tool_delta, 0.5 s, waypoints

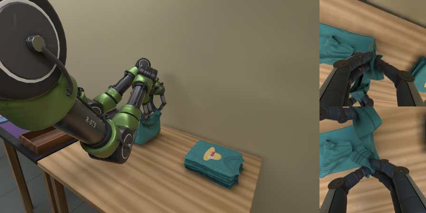R -59 400 831, 19 98 9, 75 -8 -66, 0, tips 0 -12 144, 12 3 146, -12 1 147. L -1 399 928, 7 100 -3, 93 -8 -35, 0, tips 0 9 145, 12 -8 147, -12 -8 146. Base. Camera 557, 1 38 93, 100 -3 0

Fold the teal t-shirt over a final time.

R499484487497501500500t500522488i500482490m500481489 L503485488497500500499t500475485i500520490m500520490 B500500500
